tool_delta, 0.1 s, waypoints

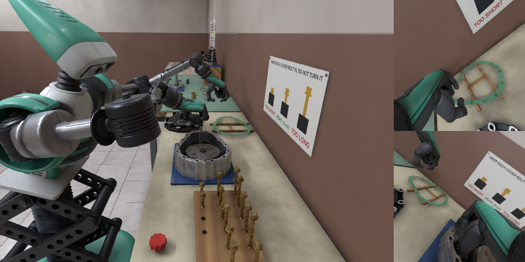R 17 329 870, 29 94 17, 91 -33 26, 0, tips 21 44 80, 17 49 125, 6 43 74, -10 40 66, -22 39 60. L 102 309 1113, -1 100 1, -100 -1 -4, 12, tips 17 -28 106, 17 -67 107, 6 -44 75, -10 -40 66, -21 -39 60. Base. Camera 429, 0 38 92, 100 -1 0

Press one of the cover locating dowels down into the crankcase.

R500499502501500500500t500500500i500497499m500500500r500500500l500499501 L501500500501501500499t500500499i500500500m500500500l500500500 B500500500
